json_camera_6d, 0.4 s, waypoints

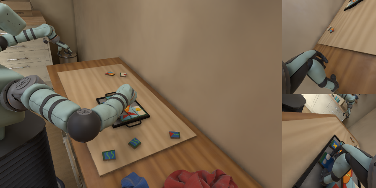R -138 107 932, -10 85 52, -49 -50 71, 28, tips 13 12 91, 14 67 91, 5 38 53. L -545 -269 1339, -10 84 53, -99 0 -17, 27, tips 13 -12 91, 13 -66 92, 6 -37 62. Base. Camera 627, 10 -84 -54
{"right": {"position": [-0.138, 0.107, 0.932], "rotation": [-0.864, 0.188, -0.468, -0.494, -0.497, 0.713], "gripper": 0.028, "thumb": [0.013, 0.012, 0.091], "index": [0.014, 0.067, 0.091], "middle": [0.005, 0.038, 0.053]}, "left": {"position": [-0.545, -0.269, 1.339], "rotation": [0.142, 0.542, -0.829, -0.985, -0.003, -0.171], "gripper": 0.027, "thumb": [0.013, -0.012, 0.091], "index": [0.013, -0.066, 0.092], "middle": [0.006, -0.037, 0.062]}, "base": [0.000, 0.000, 0.000]}

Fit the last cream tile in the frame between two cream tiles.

{"right": {"position": [-0.136, 0.088, 0.920], "rotation": [-0.864, 0.188, -0.468, -0.494, -0.497, 0.713], "gripper": 0.028, "thumb": [0.012, 0.012, 0.091], "index": [0.014, 0.067, 0.091], "middle": [0.005, 0.037, 0.058]}, "left": {"position": [-0.545, -0.269, 1.339], "rotation": [0.142, 0.540, -0.829, -0.985, -0.002, -0.170], "gripper": 0.027, "thumb": [0.012, -0.013, 0.091], "index": [0.013, -0.065, 0.092], "middle": [0.006, -0.037, 0.062]}, "base": [0.000, 0.000, 0.001]}
